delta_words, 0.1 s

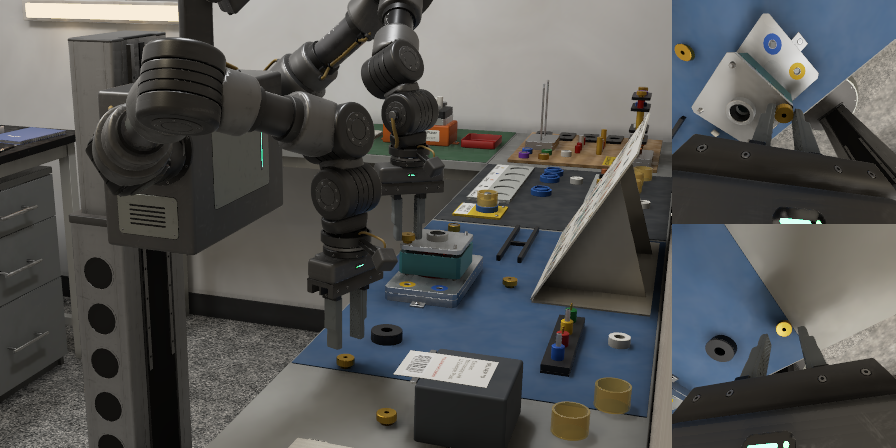R 13 516 1238, 0 100 0, -64 0 -77, 39. L 123 464 1567, 0 100 0, -98 0 -19, 25. Base. Camera 566, 0 28 96, 100 0 0

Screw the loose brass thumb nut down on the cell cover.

R right 0 L right 1 cw 31 close 4 B500500500
